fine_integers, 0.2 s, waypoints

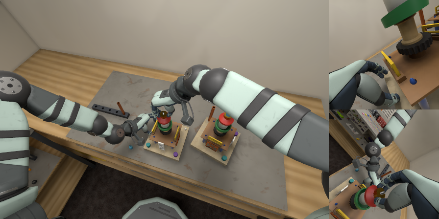R 466 35 235, -1 0 -100, 1 100 0, 18, tips 10 24 104, 21 53 105, 5 55 105, -8 34 51. L 492 108 55, 19 -37 -91, -98 0 -20, 50, tips 13 -8 105, 20 -71 106, 5 -71 105, -8 -34 56. Base. Camera 219 -87 675, 50 23 -83, 32 -94 -7
46639,3467,23509,-199,-31331,17,1798,972,2351,10389,2057,5292,10529,522,5526,10513,-821,3375,5056,49243,10760,5507,20497,-21238,6224,4999,1273,-816,10470,1984,-7050,10560,516,-7099,10505,-826,-3396,5583,0,0,0

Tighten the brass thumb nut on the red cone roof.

46777,3381,23528,-231,-31335,31,298,1612,4589,9605,1759,4001,10045,463,4309,10006,-821,3477,4789,49211,10811,5017,20517,-21312,6205,5389,922,-492,10446,1986,-7032,10559,519,-7063,10502,-825,-3355,5558,-2,0,-1
